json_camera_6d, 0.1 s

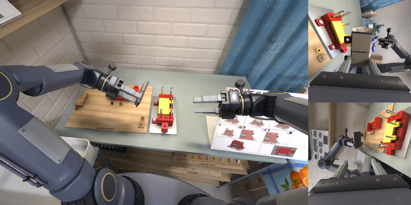R 154 10 486, -94 2 34, 31 46 83, 72. L -73 -18 561, 88 42 21, 35 -30 -89, 50. Base. Head 12 50. Camera 1462, 0 -64 -77
{"right": {"position": [0.154, 0.010, 0.486], "rotation": [0.140, -0.889, 0.436, 0.309, 0.457, 0.834], "gripper": 0.072}, "left": {"position": [-0.073, -0.018, 0.561], "rotation": [0.310, -0.856, 0.414, 0.350, -0.302, -0.887], "gripper": 0.050}, "base": [0.000, 0.000, 0.000], "head": [0.203, 0.878]}

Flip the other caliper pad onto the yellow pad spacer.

{"right": {"position": [0.109, -0.004, 0.481], "rotation": [0.176, -0.894, 0.413, 0.133, 0.437, 0.889], "gripper": 0.072}, "left": {"position": [-0.028, -0.007, 0.521], "rotation": [0.262, -0.878, 0.401, 0.167, -0.368, -0.915], "gripper": 0.040}, "base": [0.000, 0.000, 0.000], "head": [0.203, 0.878]}
